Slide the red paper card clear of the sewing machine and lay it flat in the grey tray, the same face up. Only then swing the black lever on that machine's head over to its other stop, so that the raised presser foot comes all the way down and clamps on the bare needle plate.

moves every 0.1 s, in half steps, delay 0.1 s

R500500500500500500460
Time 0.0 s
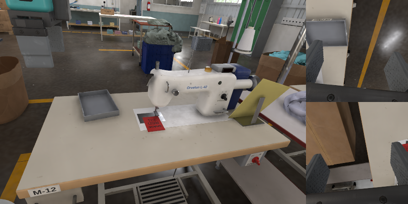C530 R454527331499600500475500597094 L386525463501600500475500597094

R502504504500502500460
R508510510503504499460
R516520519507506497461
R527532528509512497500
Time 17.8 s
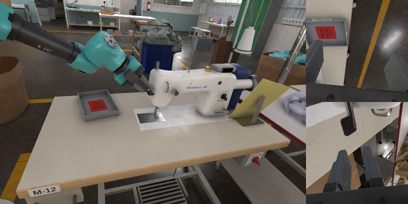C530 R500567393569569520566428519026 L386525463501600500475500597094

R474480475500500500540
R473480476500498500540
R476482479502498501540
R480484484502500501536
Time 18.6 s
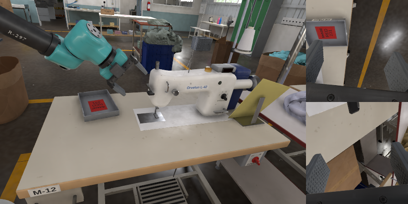C530 R491561386569569521567428519094 L386525463501600500475500597094

R500500500
hold
hold
hold
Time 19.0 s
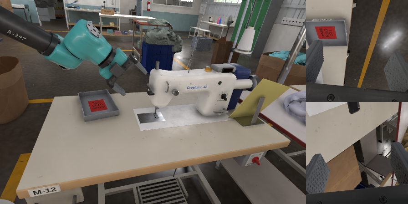C530 R491561386569569521567428519094 L386525463501600500475500597094

hold
hold
hold
hold
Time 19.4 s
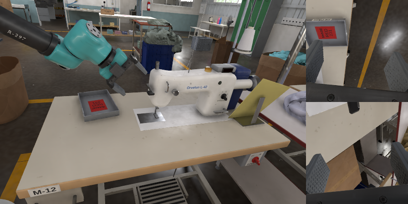C530 R491561386569569521567428519094 L386525463501600500475500597094

done
